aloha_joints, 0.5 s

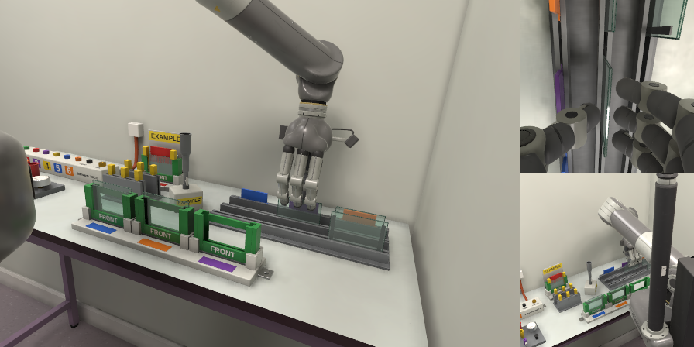R joints -33 65 -55 84 30 77 109, 659 -18 84, -11 -3 -99, -95 -29 12, 13, tips 0 -19 176, 30 17 178, 0 17 178, -30 17 178. Torso joints 821. Camera 98 -325 328, 76 58 -30, 62 -78 7
[-0.570, 1.133, -0.953, 1.473, 0.521, 1.351, 1.900, 0.08, 0.000, -0.019, 0.176, 0.030, 0.017, 0.178, 0.000, 0.017, 0.178, -0.030, 0.017, 0.178, 0.821]

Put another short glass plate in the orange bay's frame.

[-0.568, 1.145, -0.944, 1.480, 0.547, 1.324, 1.900, 0.07, 0.000, -0.017, 0.176, 0.030, 0.015, 0.178, 0.000, 0.015, 0.178, -0.030, 0.015, 0.178, 0.821]
